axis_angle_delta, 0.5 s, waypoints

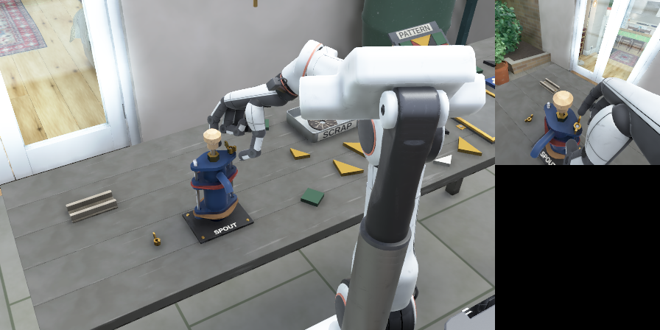R 565 30 201, -15 41 -90, 94 35 1, 36, tips 21 27 164, 21 107 167, 9 62 96, -14 57 85, -31 57 77. Base. Camera -330 465 944, 69 -37 -62, -48 -88 0

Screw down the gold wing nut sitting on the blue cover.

position: 2.3 2.3 0.5; rotation: -0.38 0.81 0.45 14.6; gripper: 5.0; thumb: 0.1 -1.0 1.3; index: 0.0 0.9 1.1; middle: -0.1 0.0 0.9; ring: 0.0 0.0 0.9; little: 0.1 -0.2 0.7
base: 0.0 0.0 0.0
